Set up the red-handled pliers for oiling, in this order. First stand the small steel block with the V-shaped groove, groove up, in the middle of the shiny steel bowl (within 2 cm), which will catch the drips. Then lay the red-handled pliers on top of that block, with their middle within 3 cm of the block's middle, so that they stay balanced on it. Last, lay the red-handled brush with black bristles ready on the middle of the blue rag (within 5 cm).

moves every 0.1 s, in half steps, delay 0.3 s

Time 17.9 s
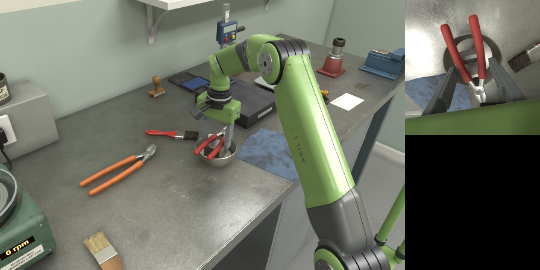C536 R514640438500600500415500553067

hold
R499468502
R491436504499504502500
R468430514490518509500
R446450522479532515500
R433470527474540521500
R431482529477542522475
R433492523479542524500
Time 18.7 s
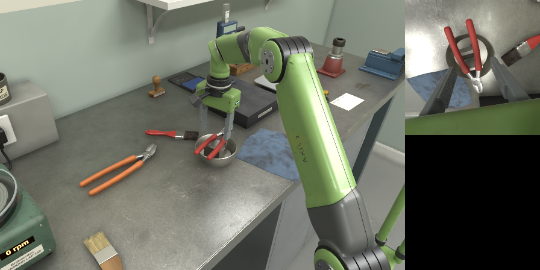C536 R512631439498600498418499557067

R437496513481540523500
R434498510482542527500
R429498513483544531500
R423498523484548535500
R420502534486550536500
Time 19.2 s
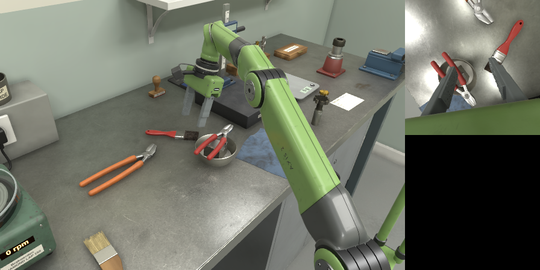C536 R495626445476596483442500582057

R419510549491550537500
R421522563495550536500
R429530565498544533500
R445536559499536529500
R464546544501526520500
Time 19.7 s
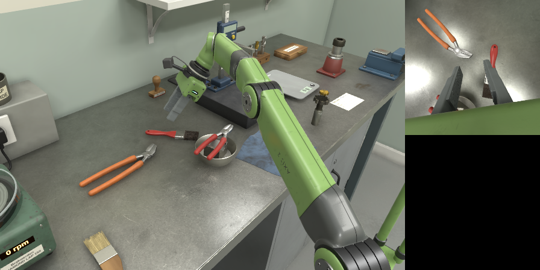C536 R476626451444582488479500598042

R480558526503518512500
R490548511501510506500
hold
R500504502
hold
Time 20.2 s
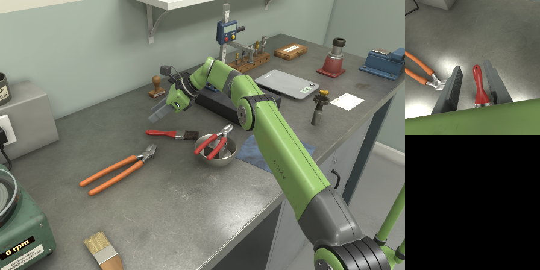C536 R464636463427568505507501600042

hold
R500522500
R500540500
R500548498
R500536500
R500526500502498500500
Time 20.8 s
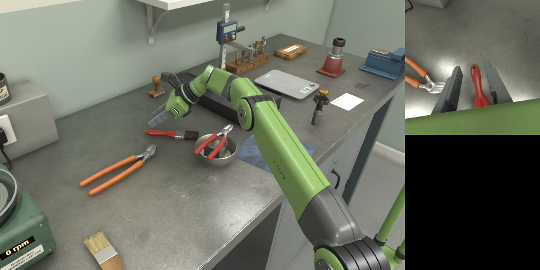C536 R464640463426567507509500600042

R500516502502500500460
R500508500500500500460
R500504500500500500460
R500502500
R500502500500500500469
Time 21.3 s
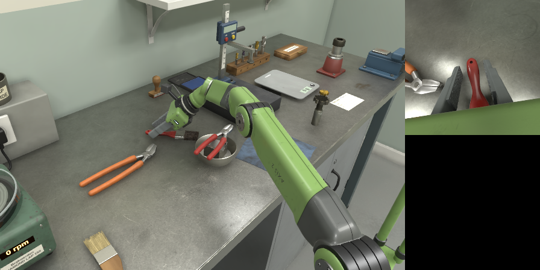C536 R464649463426567507509500600042

hold
hold
hold
hold
R500474500
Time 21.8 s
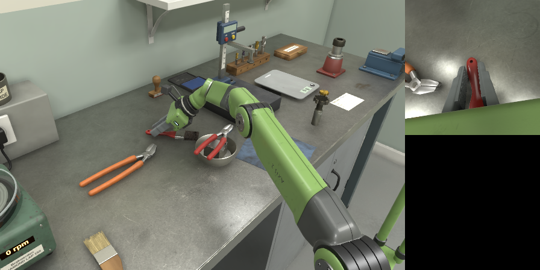C536 R464650463426567507509500600021

R502444500
R512414497
R529408493
R559420488
R588442480
R605470474
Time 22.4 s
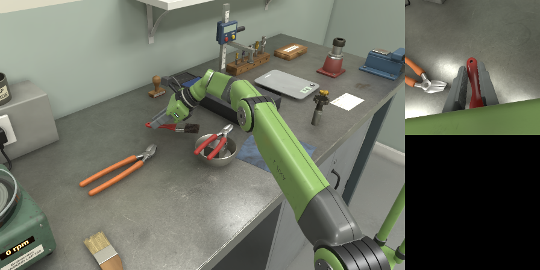C536 R464640463426567507509500600021

R611488473
R613500474
R615502474
R611502475
R611500475
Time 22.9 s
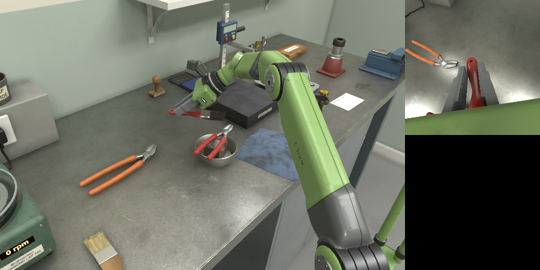C536 R485628458426567507509500600021

R611500475
R613502474
R613506474
R609512475
R599534477
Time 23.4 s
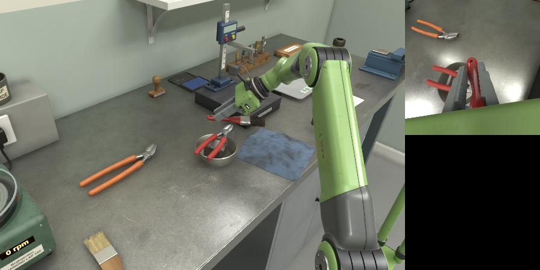C536 R514628452426567507509500600021

R583558479
R554572487
R529570493
R508544498
R502518500
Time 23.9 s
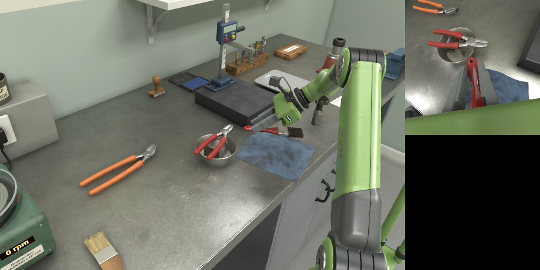C536 R539634446426567507509500600021

hold
hold
hold
R500512500
R500524500
R500530500
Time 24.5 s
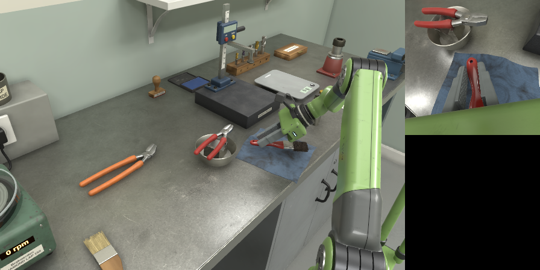C536 R543643445426567506509500600021

R500524500
R500516500
R500510500500500500517
hold
hold
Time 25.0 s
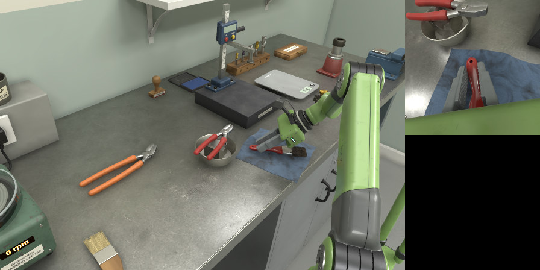C536 R543649445426567506509500600021

hold
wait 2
R500466500
R500432500
R500402500
R500396500500500500540
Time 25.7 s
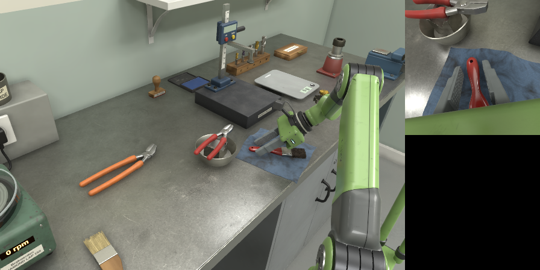C536 R543649445426567506509500600038

R500400500500500500540
R500422500500500500540
R500454500500500502537
hold
hold
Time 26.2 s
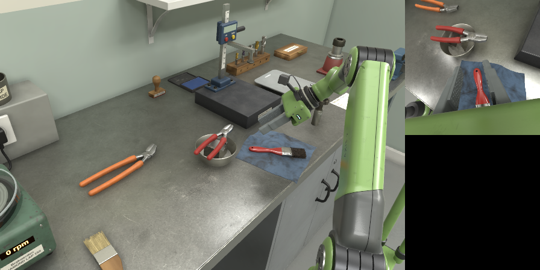C536 R543628445426567507509500600043

hold
hold
hold
hold
hold
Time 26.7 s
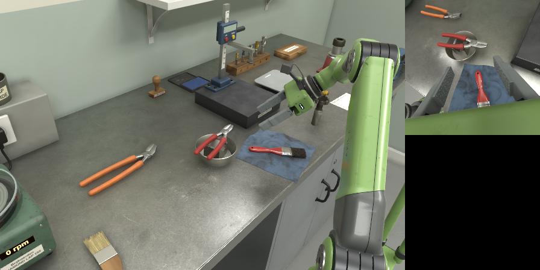C536 R543622445426567507509500600080

hold
hold
hold
hold
hold
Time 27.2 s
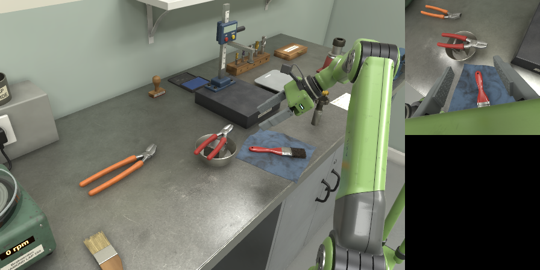C536 R543622445426567507509500600080

hold
hold
hold
hold
hold
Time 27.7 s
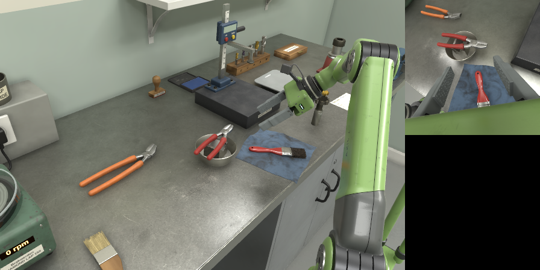C536 R543622445426567507509500600080

done
